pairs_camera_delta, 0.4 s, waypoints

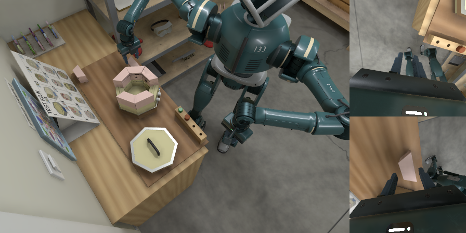R -234 -313 1250, -2 46 89, 79 -54 29, 56. L 231 87 949, -2 46 89, -64 -69 34, 27. Base. Camera 1872, 2 -46 -89

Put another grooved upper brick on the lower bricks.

R: position x=-1 y=+19 z=+38 rotation rx=+0.0 ry=-0.5 rz=+0.3 | L: position x=+0 y=+0 z=+0 | base forward=+0 left=+0 turn_left=+0.0
